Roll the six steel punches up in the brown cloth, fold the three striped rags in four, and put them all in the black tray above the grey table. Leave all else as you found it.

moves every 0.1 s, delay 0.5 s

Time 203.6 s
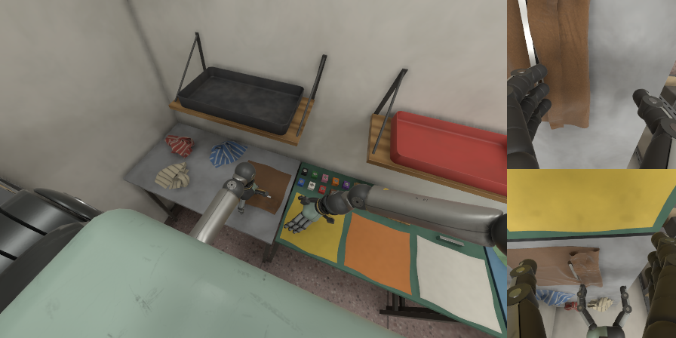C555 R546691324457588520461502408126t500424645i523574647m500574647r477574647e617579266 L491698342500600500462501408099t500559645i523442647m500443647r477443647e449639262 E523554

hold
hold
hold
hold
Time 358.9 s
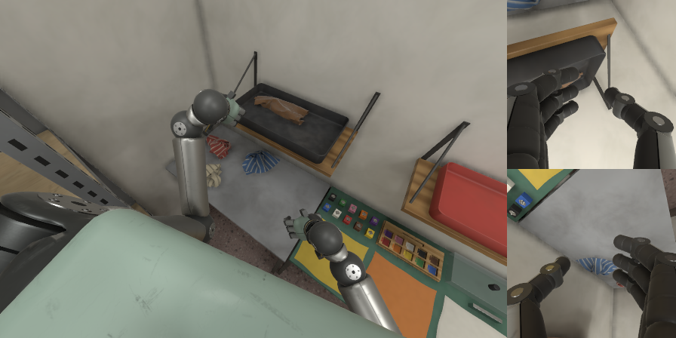C555 R541666309498587550408518465050t500465645i523534647m500533646r477533646e578635199 L474604382504561579423451542030t500524645i523477646m500477647r477477646e457633286 E523554

L498542497491497495500
L499542498492497495500
L499542499492497495500
L500542501491497495500
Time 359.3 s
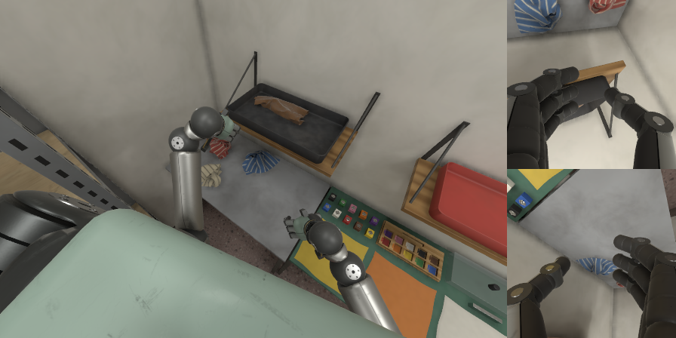C555 R541667309498587550408518465050t500465645i523534647m500533646r477533646e578635199 L471622380504571571418462542030t500524645i523477646m500477647r477477646e453636278 E523554

L502541503491497494500
L503541504492497493500
L503541504492497494500
L503539503492497494500
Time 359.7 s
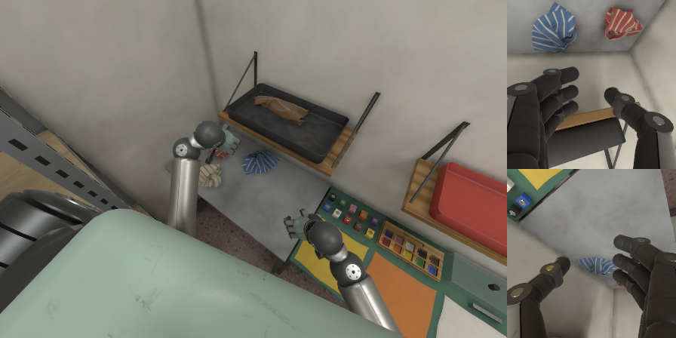C555 R541666309499587550408518465050t500465645i523534647m500533646r477533646e578635199 L471641379507579561413474543030t500524645i523477646m500477647r477477646e446637273 E523554

L501523501495498496500
hold
L501499499
hold
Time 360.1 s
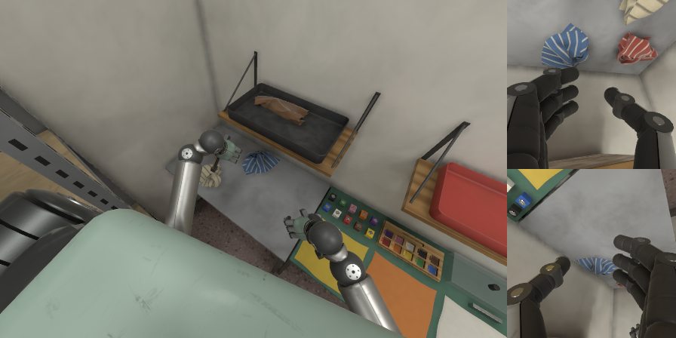C555 R541667309498587550408518465050t500465645i523534647m500533646r477533646e578635199 L472661381512586550409488541030t500524645i523477646m500477647r477477646e442637274 E523554

hold
hold
hold
L499499499
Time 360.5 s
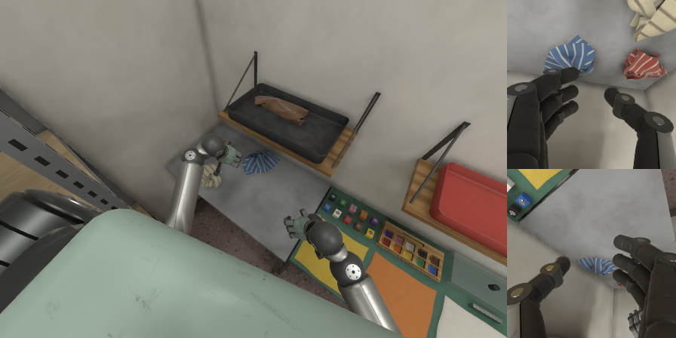C555 R541667309499587550408518465050t500465645i523534647m500533646r477533646e578635199 L472667381514587547408493540030t500524645i523477646m500477647r477477646e442637274 E523554

L499499500
hold
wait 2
R500501499 L500501499
R500507499e498508500 L500506499e496507502
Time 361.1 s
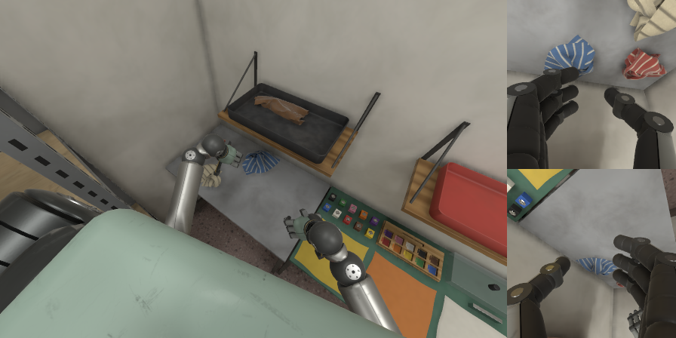C555 R541667309499587550408518465050t500465645i523534647m500533646r477533646e578635199 L472667382514587547408493540030t500524645i523477646m500477647r477477646e442637275 E523554

R500515499e498517500 L500514498e498516501
R499521499e500521500 L500521499e498521500
R500525499e504520501 L500525500e493520500
R500523499e502520501 L500523499e494520501
R499520499e499520500 L500519499e498520500
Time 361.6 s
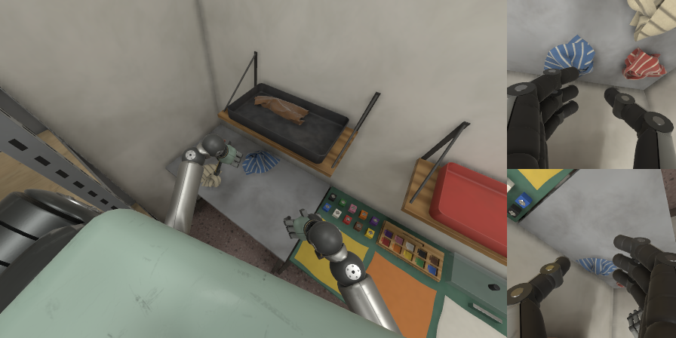C555 R541667309499587550408518465050t500465645i523534647m500533646r477533646e578635199 L472667382514587547408493540030t500524645i523477646m500477647r477477646e441637275 E523554

R499518498e498520500 L500517499e500520500
R500518498e498520500 L500518498e500520500
R500518499e498520500 L500518499e500520501
R499520499e498521500 L500519499e500520501
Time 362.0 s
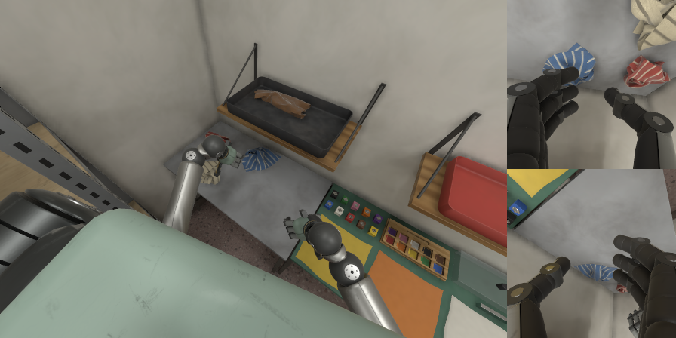C555 R541668309499587550408519466050t500465645i523534647m500533646r477533646e580634199 L472669382514587547408493540030t500524645i523477646m500477647r477477646e439637275 E523554

R500515499e495521500 L500514499e505520501
R500508499e493518500 L500508499e508516501
L500501499e505507501
Le500500501
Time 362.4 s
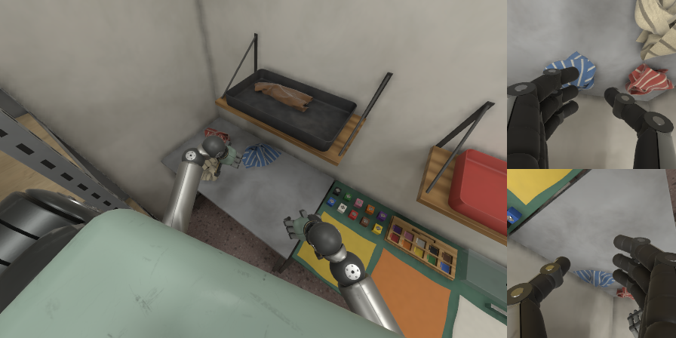C555 R541668309499587550408518465050t500465645i523534647m500533646r477533646e580634199 L472669382514587547408493540030t500524645i523477646m500477647r477477646e439637275 E523554

hold
hold
L501501501
L508509513499502500500
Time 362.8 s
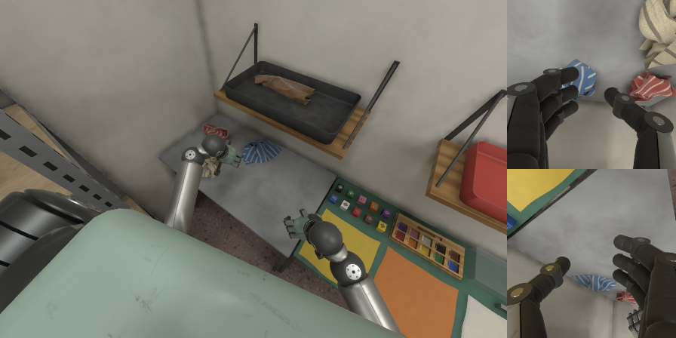C555 R541666309498587550408518465050t500465645i523534647m500533646r477533646e578635199 L472667382514587547408493540030t500524645i523477646m500477647r477477646e442637275 E523554

L515516526498503499500
L518520531498504498500
L519521531498504498500
L519520530498504499500
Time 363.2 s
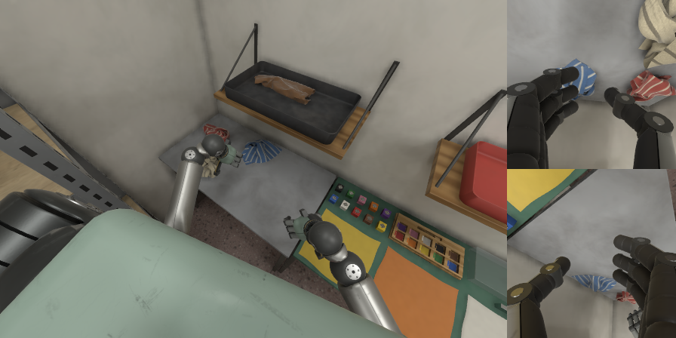C555 R541667309499587550408518465050t500465645i523534647m500533646r477533646e578635199 L473667382514587547408493540030t500524645i523477646m500477647r477477646e441637275 E523554

L519519530498504499500e510485535
L519519530497504498500
L519520529498504498500
L515517523499503499500
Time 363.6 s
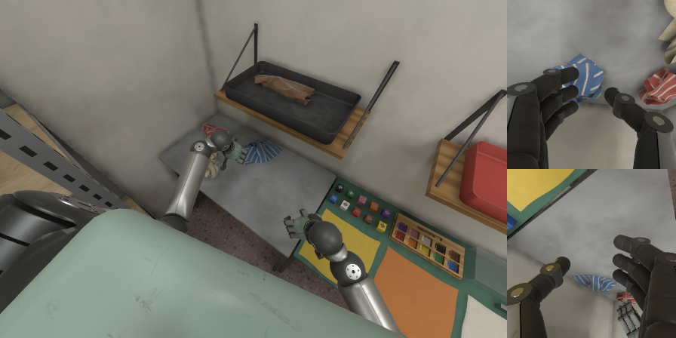C555 R541667309499587550408518465050t500465645i523534647m500533646r477533646e578635199 L480676394518589543411496545030t500524645i523477646m500477647r477477646e439632289 E523554

L511515515
L509514511
L509514509
L508512508
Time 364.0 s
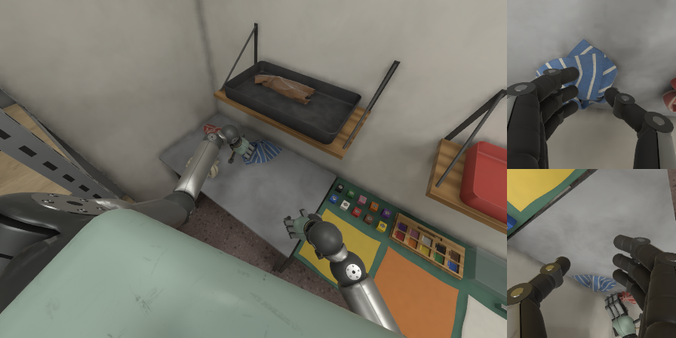C555 R541666309499587550408518465050t500465645i523534647m500533646r477533646e578635199 L488685408522590538414500550030t500524645i523477646m500477647r477477646e444624305 E523554

L505510505
L503508502
L501506500
L500504499
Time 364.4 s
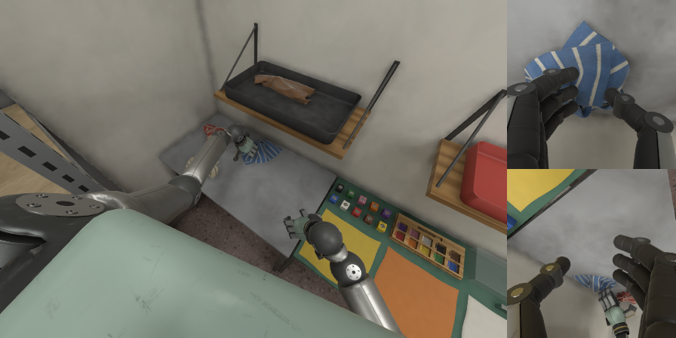C555 R541666308499587550408518465050t500465645i523534647m500533646r477533646e579635199 L493692415523590537414501551030t500524645i523477646m500477647r477477646e448618313 E523554

L500505498
hold
hold
hold
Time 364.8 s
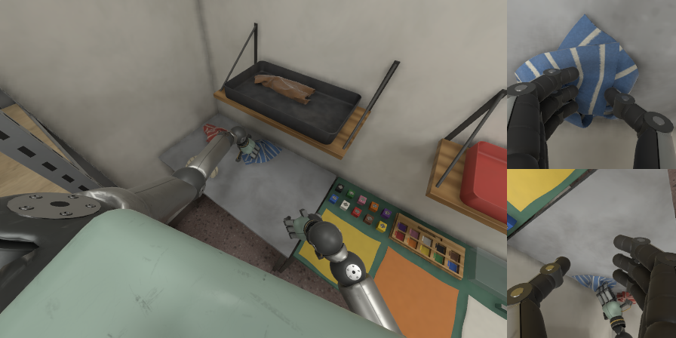C555 R541666308499587550408518465050t500465645i523534647m500533646r477533646e578635199 L494697417523590537414500551030t500524645i523477646m500477647r477477646e451615316 E523554

L499501499
L499502498i500499501
hold
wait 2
L497502488499499501500
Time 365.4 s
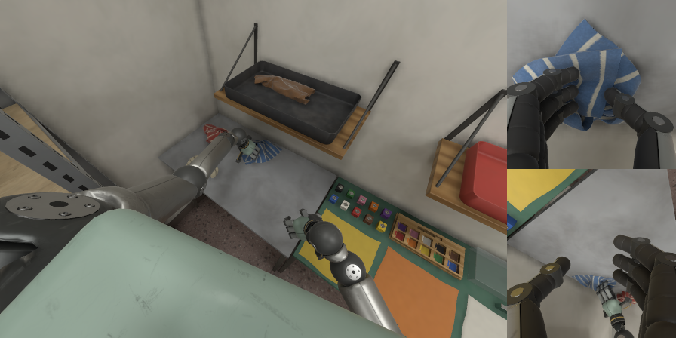C555 R541666309499587550408518465050t500465645i523534647m500533646r477533646e578635199 L494698417523590537414501551030t500524645i523477646m500477647r477477646e451615316 E523554

L494502477
L492502471498499501500
L492502470498499501500i500497502
L493502471498499501500
L493502472498499502500e493515476
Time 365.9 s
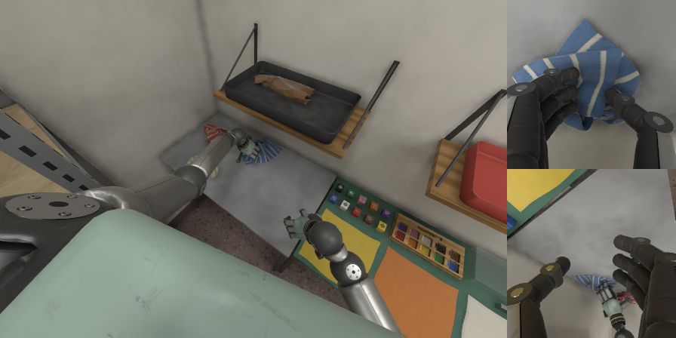C555 R541667309498587550408518465050t500465645i523534647m500533646r477533646e578635199 L494698415523590537414501551030t500524645i523478646m500477647r477477646e450616315 E523554

L493503472i500497501
L493503472498500501500
L492503472498499501500
L493503472498499502500
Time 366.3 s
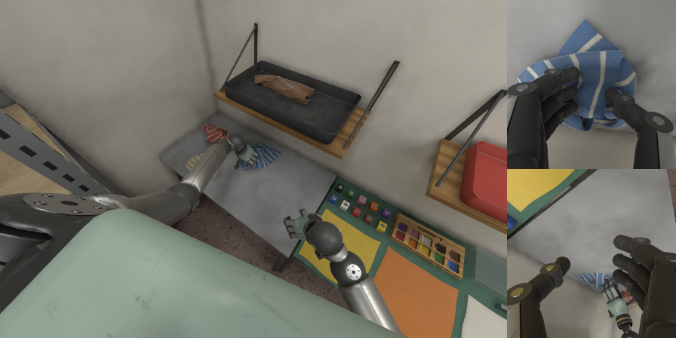C555 R541666309499587550408518465050t500465645i523534647m500533646r477533646e578635199 L491698404521591535413501549030t500524645i523478647m500477647r477477646e444625304 E523554

L493503471498499502500i500496501
L493503471498499501500
L493503472498500501500
L493503472498500502500
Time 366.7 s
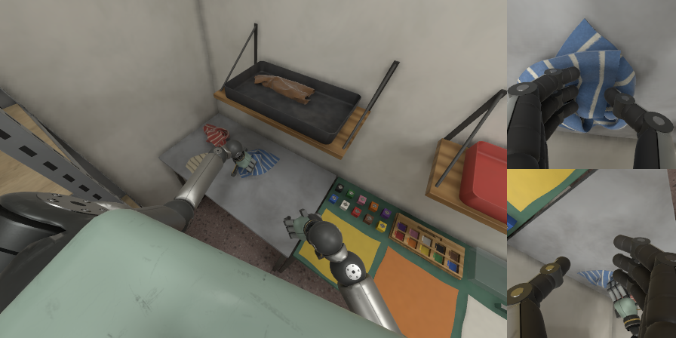C555 R541667309498587550408518465050t500465645i523534647m500533646r477533646e578635199 L488698392520592533412501548030t500524645i523478647m500477647r477477646e441631294 E523554

L493503472498499502500
L493502472498499502500
L493503472498499501500e498506477
L493503472498499501500e498505476
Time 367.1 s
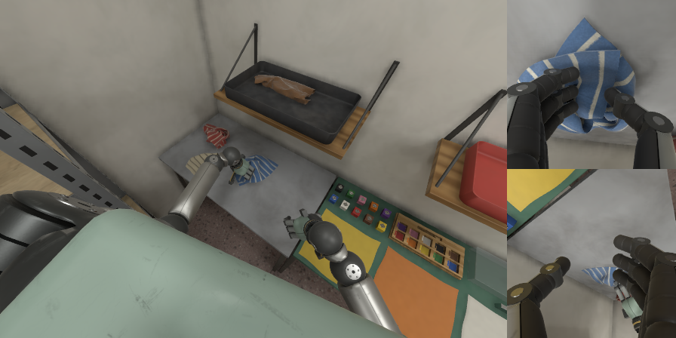C555 R541667309498587550408518465050t500465645i523534647m500533646r477533646e578635199 L485698381518594531412501547030t500524645i523477647m500477647r477477646e438634284 E523554

L492503471498499502500
L493502473498499502500
L495502482
hold
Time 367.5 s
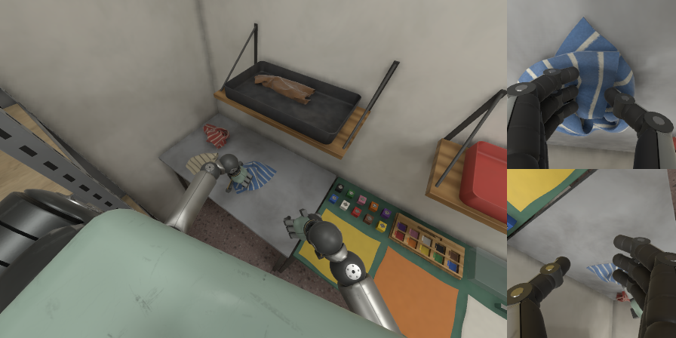C555 R541667309499587550408518465050t500465645i523534647m500533646r477533646e578635199 L483699370516595528411501546030t500524645i523477647m500477647r477477646e437637275 E523554

hold
hold
hold
L502490500499498500500t500497500i500502500m500503500r500503500
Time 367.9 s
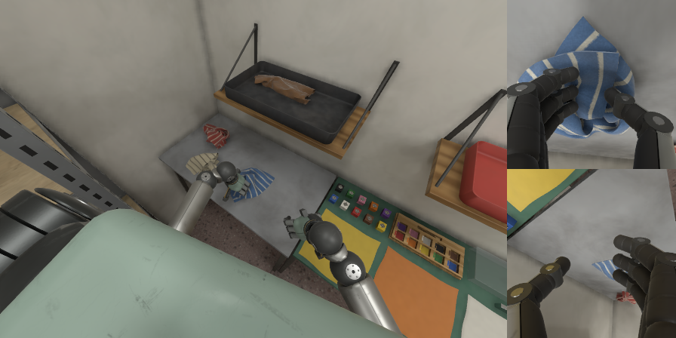C555 R541667309499587550408518465050t500465645i523534647m500533646r477533646e578635200 L480699360514596526410501545030t500524645i523477647m500477647r477477646e436638267 E523554

L506478503498495500500t500494498i500503499m500504499
L512476507498493500500t500486496i500509498m500508498r500507499
L517481508496491500500t500481493i500511497m500510497r500509497
L522489510495489500500t500486495r500507498
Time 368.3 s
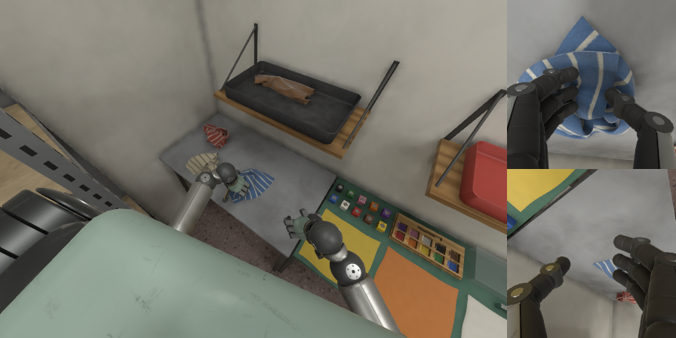C555 R541667309498587550408518465050t500465645i523534647m500533646r477533646e578635199 L480699360514596526411501545030t500524645i523477647m500477647r477477646e436638266 E523554

L526494512494487500500t500508503i500497501m500496501r500497501
L528496512494486501500
L528497512494486501500m500493502
L516498507i500497501
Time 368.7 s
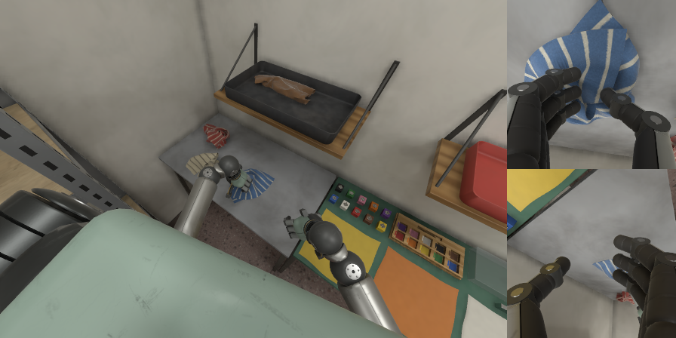C555 R541666309499587550408518465050t500465645i523534647m500533646r477533646e578635199 L485690362512597523407503535012t500514642i523483645m500484645r477483645e446638269 E523554

L505499501499498500500
hold
hold
hold
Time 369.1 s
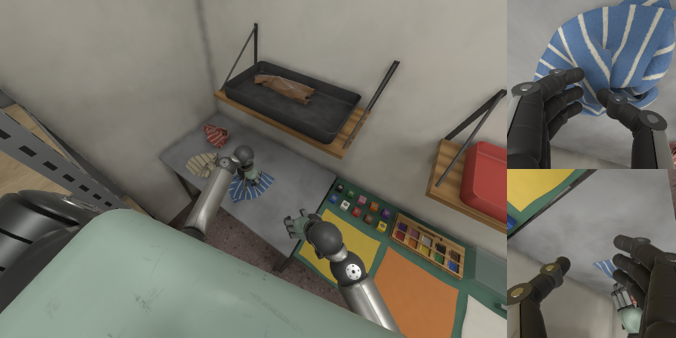C555 R541667309499587550408518465050t500465645i523534647m500533646r477533646e578635199 L497689368507599515401505515020t500519644i523481646m500481646r477481646e454635280 E523554

L512501505497494501500
L523503511494489501500
L527504513493487502500
L526507511493488502500
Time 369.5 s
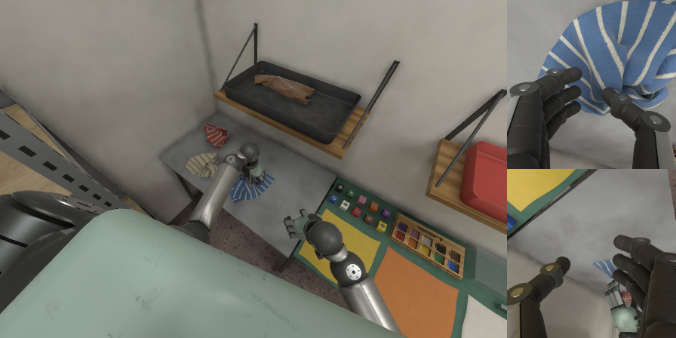C555 R541666309499587550408518465050t500465645i523534647m500533646r477533646e578635199 L498689368507599514401505513024t500521645i523480646m500480646r477481646e455635281 E523554

L526510510494489502500
L523512509495490502500
L513507505497494502500
hold
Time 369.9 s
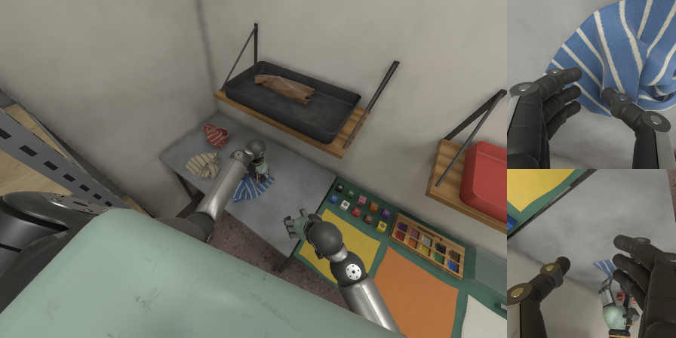C555 R541667309498587550408518465050t500465645i523534647m500533646r477533646e578635199 L506690372504600508400504499024t500521645i523480646m500480646r477481646e460631290 E523554

hold
hold
hold
hold
